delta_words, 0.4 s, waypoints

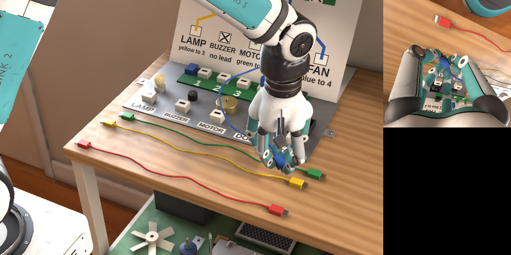R 124 693 785, -1 100 2, -47 -2 88, 30, tips 0 -33 147, 15 -4 149, 11 15 147, -10 14 147, -14 -5 150. Base. Camera 1583, -3 62 78, 100 4 0

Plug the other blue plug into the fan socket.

R left 1 up 15 away 82 tipaway 3 cw 25 tipleft 1 close 1t500500500i496500498m500499500r500500500l504500498 B500500500
